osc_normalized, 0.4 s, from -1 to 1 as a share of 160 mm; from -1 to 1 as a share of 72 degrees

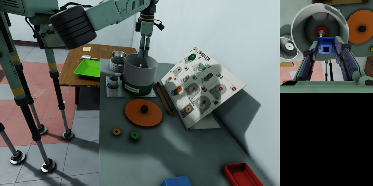R 656 69 232, 7 1 -100, 24 -97 1, 39. Base. Camera 679 -647 505, 1 80 -59, 98 12 17

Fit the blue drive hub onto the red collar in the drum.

[0.022, 0.102, -0.272, -0.013, 0.048, 0.058, 0.49, 0.000, 0.000, 0.000]
